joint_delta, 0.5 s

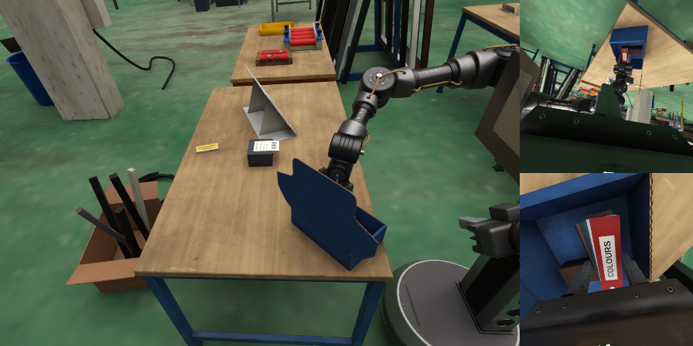R joints 87 -1 -114 68 -67 6 28, 564 -46 834, -1 0 -100, -74 -67 1, 53. L joints 115 82 -93 136 -50 32 93, 376 265 1157, 15 -75 -65, 97 25 -7, 0. Torso joints 756. Base. Camera 713 655 1633, 11 -75 -65, -99 -7 -9

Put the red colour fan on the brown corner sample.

R494501498497506494497512 B500500500
